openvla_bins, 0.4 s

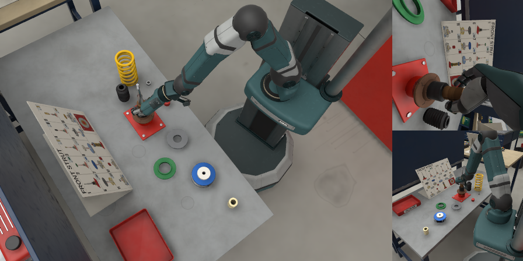R -219 -99 1361, -52 -11 85, -66 68 -32, 43, tips 15 17 124, 21 75 126, 4 75 126. Base. Camera 1372, 6 -39 -92

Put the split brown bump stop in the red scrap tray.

128 128 128 128 128 128 75 128 132 128 128 122 128 128 122 128 128 128 128
